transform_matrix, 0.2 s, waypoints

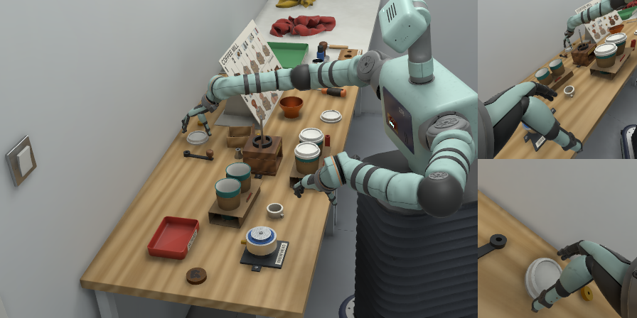R 618 -564 33, 7 11 -99, 84 -55 0, 81, tips 13 -11 103, 18 89 104, 3 89 105. L 386 115 161, -24 -24 -94, -71 71 0, 81, tips 12 11 103, 18 -89 104, 3 -90 105. Base. Camera 826 1443 1182, -15 -83 -54, -97 21 -6
right matrix: 0.543 0.837 0.066 0.618 0.830 -0.547 0.107 -0.564 0.126 -0.003 -0.992 0.033; gripper: 0.081; thumb: 0.013 -0.011 0.103; index: 0.018 0.089 0.104; middle: 0.003 0.089 0.105
left matrix: -0.665 -0.707 -0.242 0.386 -0.664 0.707 -0.243 0.115 0.343 -0.001 -0.939 0.161; gripper: 0.081; thumb: 0.012 0.011 0.103; index: 0.018 -0.089 0.104; middle: 0.003 -0.090 0.105
base: 0.000 0.000 0.000

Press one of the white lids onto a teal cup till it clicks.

right matrix: 0.543 0.837 0.067 0.617 0.830 -0.548 0.105 -0.564 0.125 -0.002 -0.992 0.021
left matrix: -0.665 -0.707 -0.242 0.386 -0.664 0.707 -0.243 0.115 0.343 -0.001 -0.939 0.162; thumb: 0.013 0.011 0.103; index: 0.017 -0.090 0.104
